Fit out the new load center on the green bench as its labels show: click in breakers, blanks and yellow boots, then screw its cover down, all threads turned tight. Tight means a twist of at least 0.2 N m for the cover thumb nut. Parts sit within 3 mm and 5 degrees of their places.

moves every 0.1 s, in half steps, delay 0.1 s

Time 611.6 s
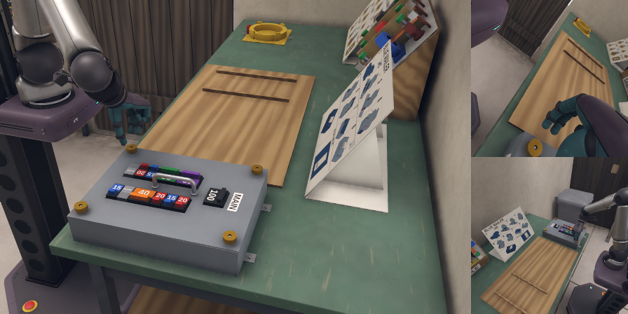C534 R440639475500600499532500595037t515521625i524573626m506573625r491540566l479539559e394531501

R498528499e521510487
R498540499
R498540499
R497532501
R497522501
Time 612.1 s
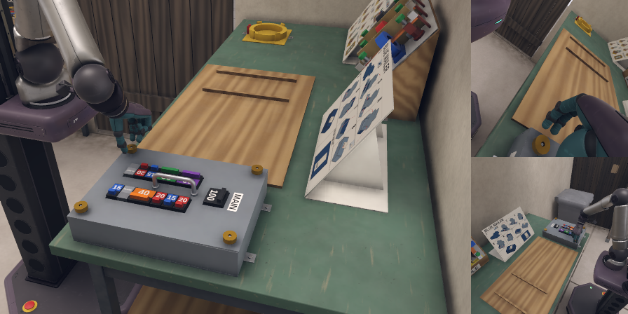C534 R440645475500600501533500595037t515521625i524573626m506573625r491540566l479539559e397532498

hold
hold
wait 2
Rt500506500i500494500m500495500
hold
Rt500506500i500494500m500495500
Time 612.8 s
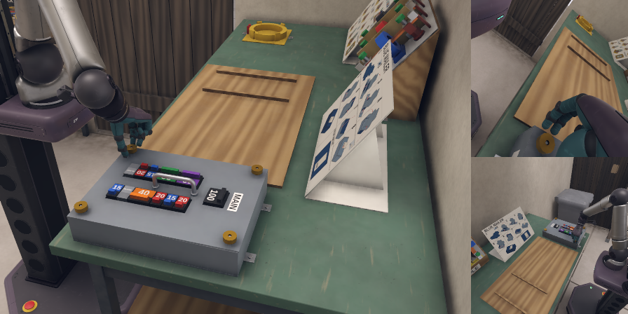C534 R440647475500600500532500595035t515522625i524572626m506572625r491540566l479539559e398533497

Rt500505500i500494500m500495500
Rt500505500i500494500m500495500
Rt500501500i500494500m500495500
Ri500499500m500498500
Rt501514496i499493498m500495498r500500499l500500499
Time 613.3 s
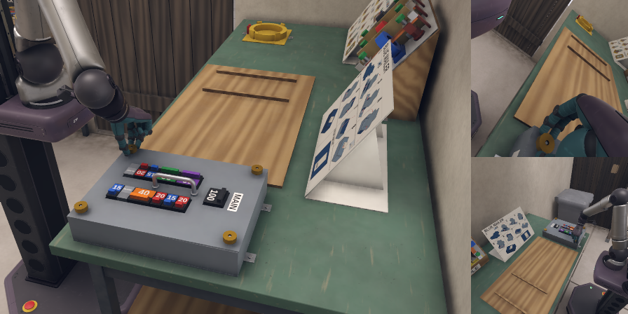C534 R440647475500600500532500595021t515527625i524563626m506564626r491540566l479539559e398533497

Rt503527490i498488495m500490495r500500497l500500498
Rt504536484i497483493m499485492l501500497
Rt503534485m499485493r500500497
Ri497483494r500500497l501501497
R499498502500510500500t502532486
R500498500500530500500r499500497l500500498
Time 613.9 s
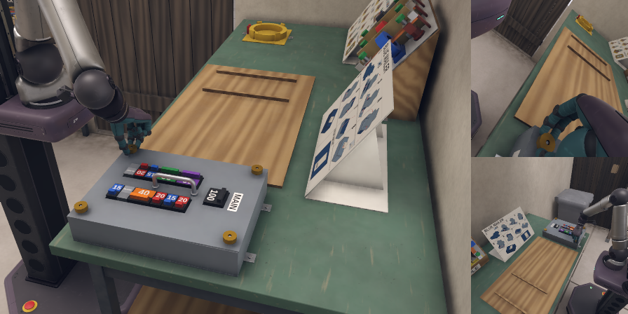C534 R440647475500600500533500595017t516531624i524562625m505563625r491540562l479539556e398533497

R499498502500548500500r499500497l500500498
R500498500499558497500
R500498500499562497500r500501498l500501498
R501498498498562499500
R501498498500562500500t509532486i496486494m499483492r500501498
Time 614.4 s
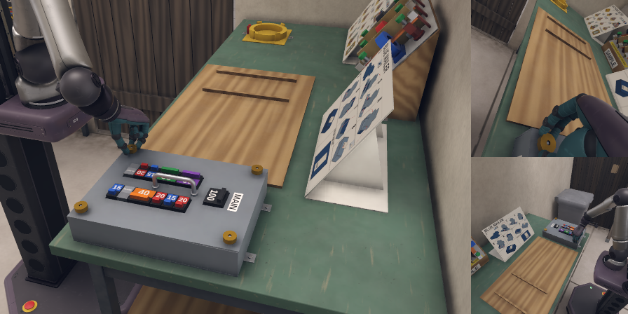C534 R439647475500600500560500580016t511531624i525560625m506565625r490540558l479540553e394531500

R503498497500564500500
R502498496500556500500t513532486m499481492r500501499l500501499
R502498495498544499500
R502498495498532499500t515532486r500502499
R502498495498526499500
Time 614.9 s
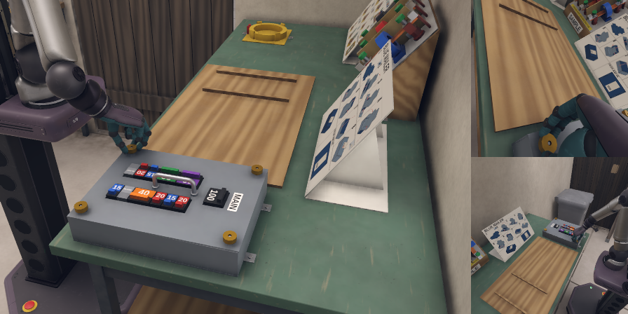C534 R439647475500600501587500549015t507532623i524558625m506566625r490541557l478541551e389529506

R502498495498524499500t517532486m500481491
R503498493498524499500
R503498493498524499500
R501498494500524500500t518533485
R501498494500522500500
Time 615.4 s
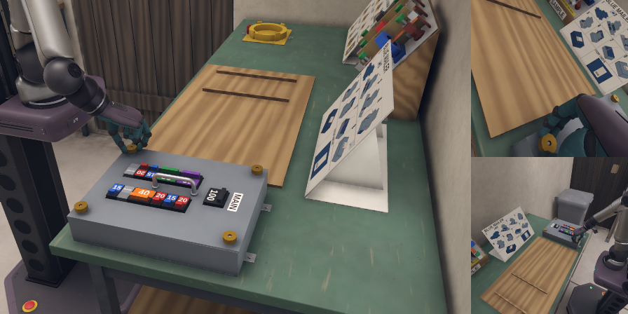C534 R439647476500600500594500534015t508532623i524558624m507566625r490543556l478541551e387528509

R501498494500522500500t519533485m498480491
R501498494498522499500
R498500499500498500500t520533485
hold
hold
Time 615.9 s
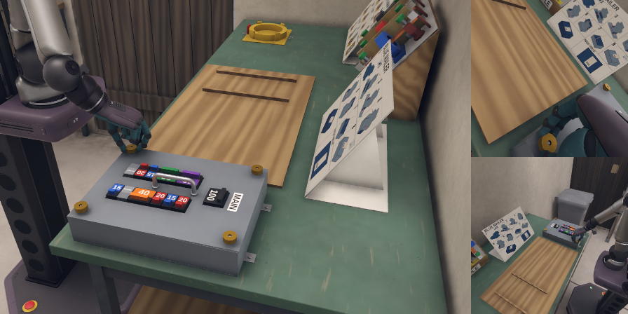C534 R439647476500600500597499523016t510532624i524559625m507566625r490543556l478541551e385527512

hold
hold
R499498497t515526490i497490496m498484493
Rt506509498i499496499m499494498
R499496497t500499500i500501500m501501500
R501494498t500497500i500503500m501503500
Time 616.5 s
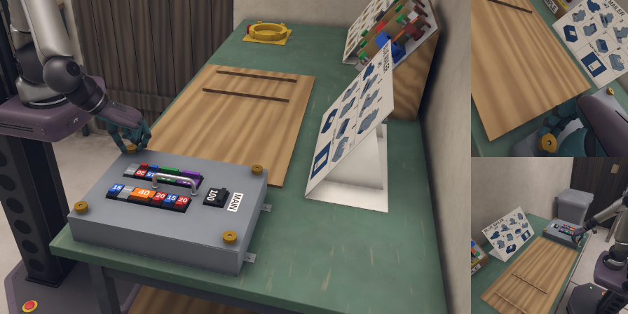C534 R439647476500600501596500528017t511531624i524560625m506567626r490543556l478541551e386527511

Rt501495500i500505500m501505500
R500492500t503487500i500514500m500511499r500498504l500500503
R498482499t504489500i500515500m500508500r500499504l500499503
R498470499t503494500i499510500m499502500r500498507l501498506
R495462491500496500500i499502500l500499503
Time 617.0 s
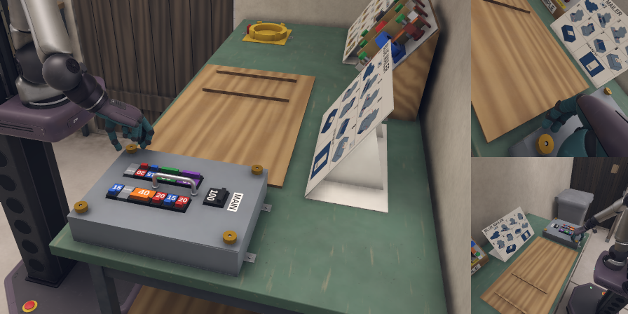C534 R439645475500600501596500527043t514518624i525575625m507577625r490541560l478541554e385527512

R492460479500494500500i499498500r500500503l500500503
R486466457500486500500m500499500r500500502l500500502
R481478433500482500500r500500502
R475488404500476500500
R469494382500474500500r500500501l500500501
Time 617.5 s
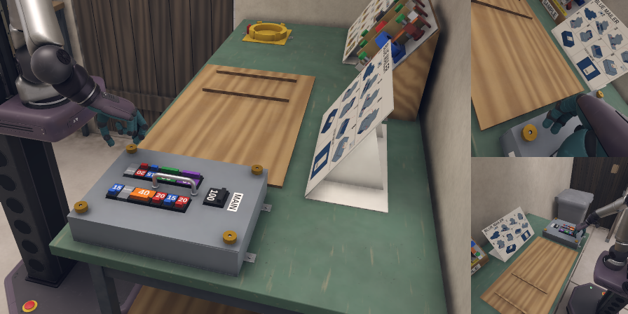C534 R437638467500600501594499535041t514519624i524574625m506575625r490540565l478540558e384527513

R465496367500474500500r500500501
R461498360500474500500
R461500360500472500500
R461502365497472501500l501499501
R467504381497474501500
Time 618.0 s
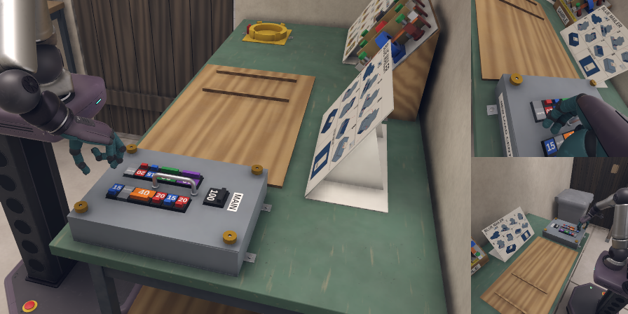C534 R430638439500600501585499553041t514519624i524574625m506575625r490540566l478540559e392534492

R473506403498476499500
R480504430500482500500
R485502454500488500500
hold
R494500493498496499500
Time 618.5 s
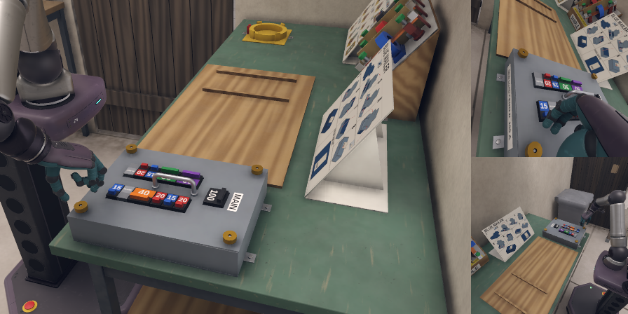C534 R425639421500600501576500564041t514519624i524574625m506575625r490540566l479539560e395543475

hold
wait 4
R501498503
hold
hold
hold
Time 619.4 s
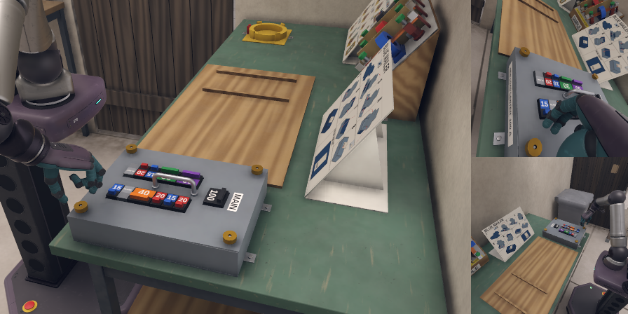C534 R425639420500600500576500565041t514519624i524574625m506575625r490540566l479539560e395544475

hold
R498512504t501503500i500499500m500498499
R496528505t501514498i499494499m500493498r500500498l500501498
R496540505t501506500i500498500m500497500r499500500l500500499
R497540503t501515497i500492499m500492499r500500498l500501498
R499532502t500493501i501502501m500503501r500500501l500500501
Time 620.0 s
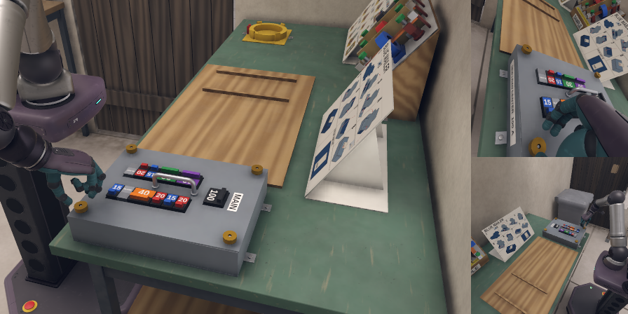C534 R425643421500600500576500565028t515528623i523571625m506570624r490540565l479539559e395545473

R499520502
R499510502t499488502
Rt499495501
Rt500499500
hold
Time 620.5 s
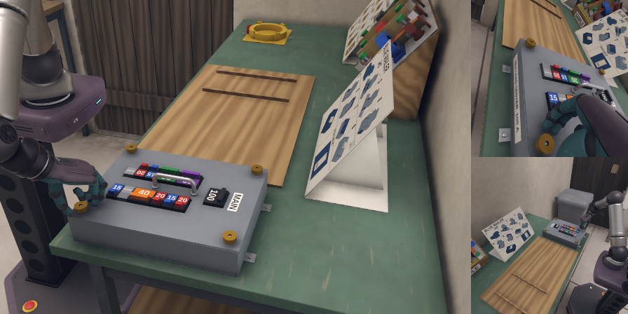C534 R425647420500600500576500565037t515520624i524572626m506573625r490540566l479539559e396546471

hold
R498500504
Rt500505500i500494500m500495500
hold
R499498502i500494500m500495500
Rt500504500i500494500m500495500
Rt500504500i500494500m500495500
Rt500504500i500494500m500495500
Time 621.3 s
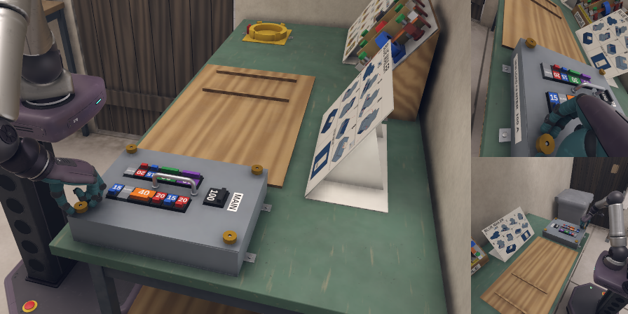C534 R425647421500600500576500565025t515526624i524565626m506567625r490540566l479539560e396546471

Rt500499500i499498500m500499500
Rt501512497i498493498m500495498r500500499l500500499
Rt502525491i498488495m500489495r500500497l500500497
Rt503533486i497483493m499485493l501500497
Rr500500497
Rt504532487i497483493m499484493r500500497l501501498
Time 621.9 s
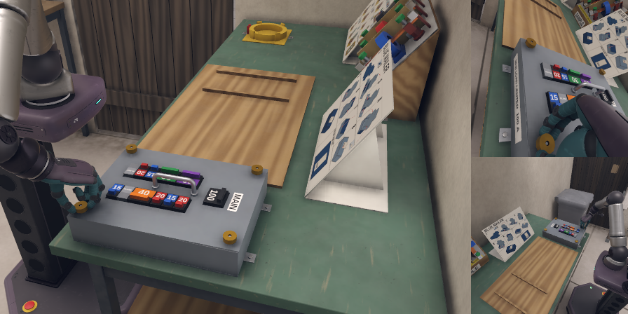C534 R424647421500600500576500565017t515530624i524561625m506563625r490540563l479539557e396546471

R499498502499510502500t504531487l501501498
R499498502499530502500r500500497l500500498
R499498502500548500500m500485493r500500497l500500498e498480525
R499498502500558500500
R499498502500562500500i496484494r500501497l500501498
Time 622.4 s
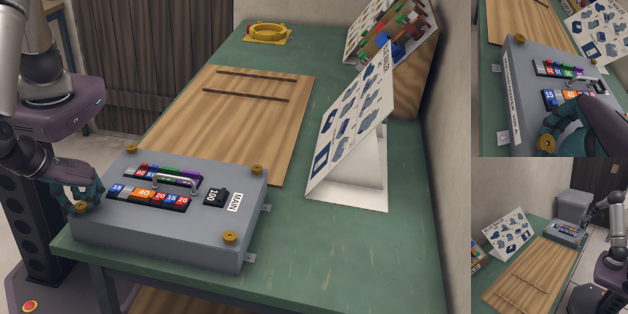C534 R424648421500600500586500551016t512530624i525560625m505562625r490540559l479540554e395545473

R500496500500562500500
R500498500498562499500t510531487l500501498
R501498498498562499500t512531487r499501499
R499498497498556499500
R499498497500544500500t514532487r499502499l500501500
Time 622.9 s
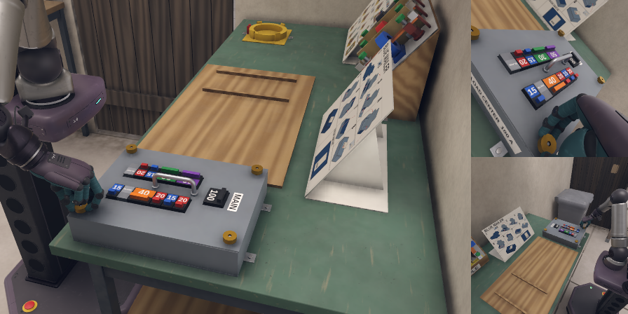C534 R425648421500600500600500509016t508530623i525559625m505563625r490542557l478541551e394539481

R499498497500532500500
R499498497500526500500t517532487
R498498499500522500500
R498498499499522502500
R497498501497522501500t519532486i496483493m500484492
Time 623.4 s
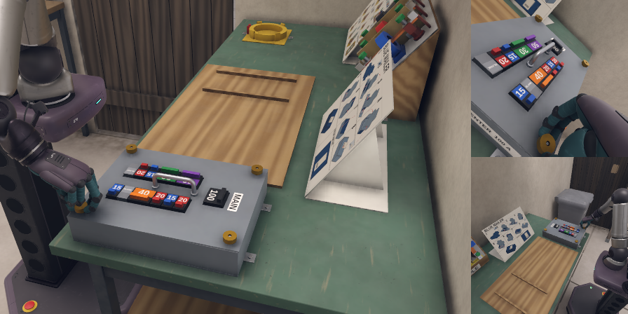C534 R425647421500600501599500487016t507531623i525559625m506563625r490543556l478542551e393537485

R497498501497522501500
R497498501500522500500
R497498501500522500500t520533486
R497498501500494500500
Rt522533485m498483492
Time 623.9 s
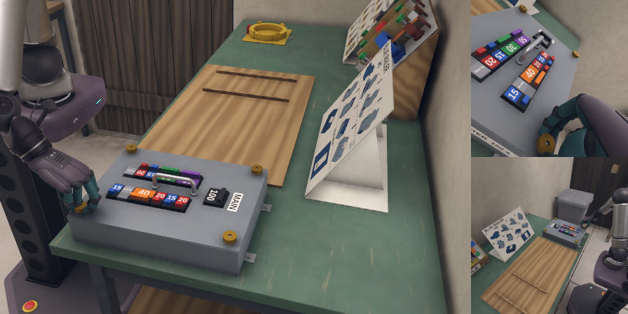C534 R425647421500600500596500473016t508531623i525559625m508563625r490543556l478542551e393535488

hold
hold
hold
R498498504t511518495i497490497m499491497
R497496501t491499500i500501500m500499500
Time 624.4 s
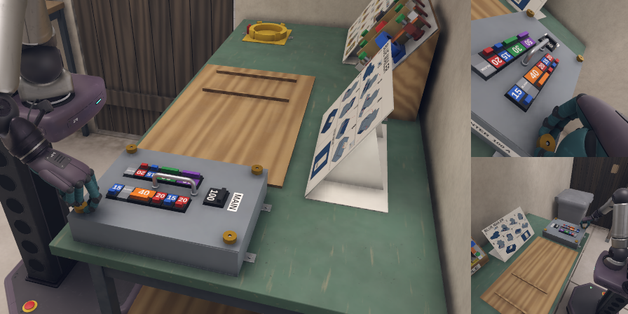C534 R425647421500600500598500480015t522531624i524560625m507563625r490543556l478542551e393536487

R496494498t487491501i501504500m501503500
R495494498t488490501i501506500m501505500
R495494496t489488499i501513500m500510499r500499502l500499501
R498492499t496489500i500514500m499512500r500500504l501498505
R499482502t500493500i499509500m499506500r500499504l500499503
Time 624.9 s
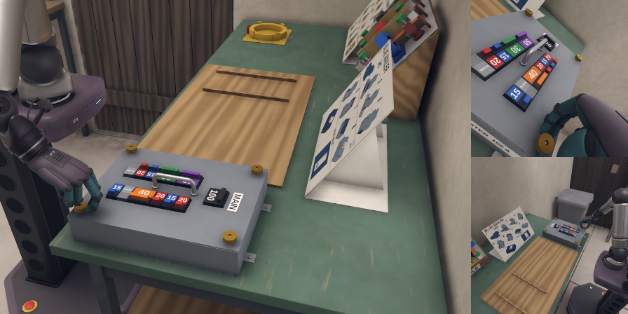C534 R424647421500600500598500479032t512523623i525569625m508571625r490542557l478542552e393536487

R501470503t503498501i499503500r500498506l501498504
R509460500r500498505l501498503
R524456495500498500500r500499504l501499504
R549462487500496500500t501501500l500500502
R577472479500494500500r500500502l500500502
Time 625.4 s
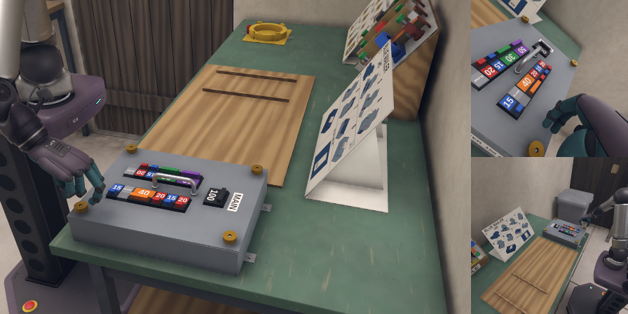C534 R427640420500600500598500480041t515519624i524575625m507575625r490540565l479539558e392534490

R607482470500494500500
R633488465500494500500
R650492461498494499500
R657496460498492499500
R658498458498492499500e581558459
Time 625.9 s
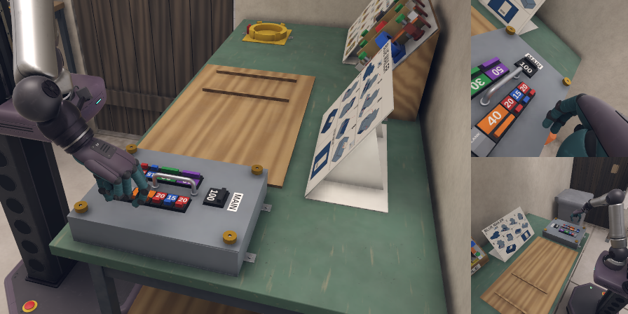C534 R452637413499600500599501484041t515519624i524575625m507575625r490540566l478539560e401538486

R658498458499492497500e586568459
R656502457499494497500
R650504461499494497500
R633508465498494499500
R611508472498494499500
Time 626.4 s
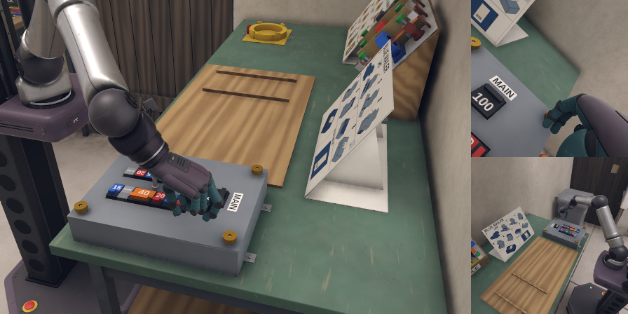C534 R486637403500600500599500490041t515519624i524575625m507575625r490540566l478539560e418553477

R579508480
R551504488499496497500
R525500493
hold
R501498498
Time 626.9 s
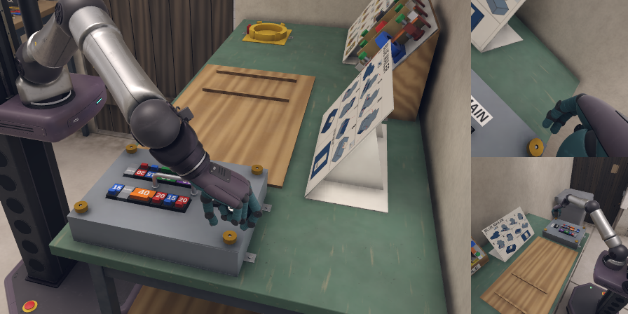C534 R500639399500600500600500493041t515519624i524575625m507575625r490540566l478539560e426567471

hold
hold
hold
R499514502t500504500i500498500m500499500
R499530502t501514498i499493499m499494499r500500498l501501498
R498540504t500506499i500497499m499497499r500500499l501500500
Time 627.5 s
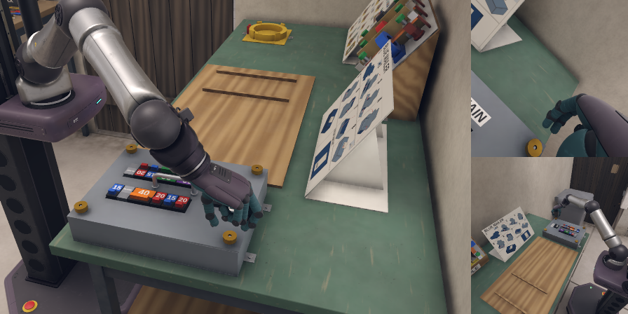C534 R501639399500600500600500493040t515520624i524574625m507575625r490540566l478539560e427567470

R498540504t500497500i500501500m500500501r500500501
R498530504500500500500r500500501l500500501
R497522501
hold
hold
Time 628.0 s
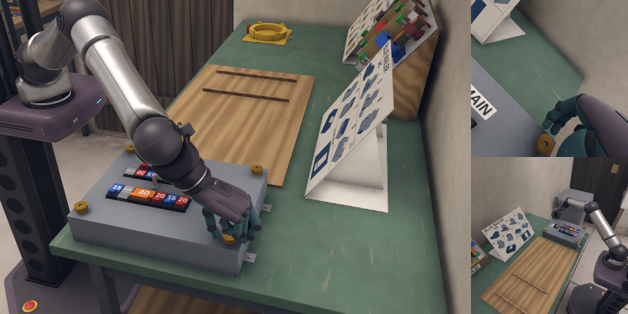C534 R501647399500600500600500493036t515522624i524573625m506573626r490540566l479539560e427570469

hold
hold
Rt500505500i500496500m500494499
hold
Ri500496500m500494499
Rt500503500i500496500m500496500
